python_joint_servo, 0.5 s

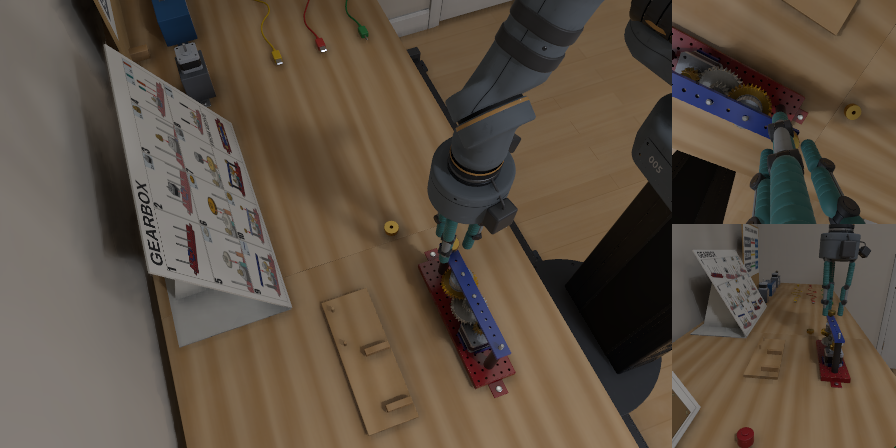R joints 76 -91 35 120 -6 28 -65, 410 -69 118, 0 1 -100, 95 -31 0, 35. Torso joints 819. Base. Camera 666 251 868, -12 -48 -87, -95 32 -5
arm.servo_j([1.328, -1.583, 0.613, 2.103, -0.106, 0.487, -1.139])
arm.gripper.move(0.035)
torso.move(0.819)
base.move(0.000, 0.000, 0.000)

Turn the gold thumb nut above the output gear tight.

arm.servo_j([1.250, -1.508, 0.590, 2.161, -0.103, 0.447, -2.190])
